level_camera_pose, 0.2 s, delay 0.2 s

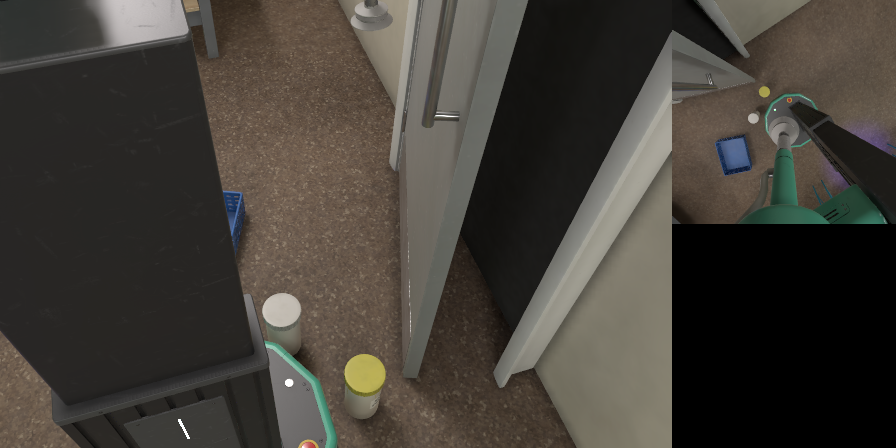R 45 403 575, 9 99 -12, -19 -10 -98, 40. Camera 1684, 1 80 60, 100 -2 0
R511601394509599488481490402040

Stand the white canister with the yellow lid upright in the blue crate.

R514602394512599490480493402040
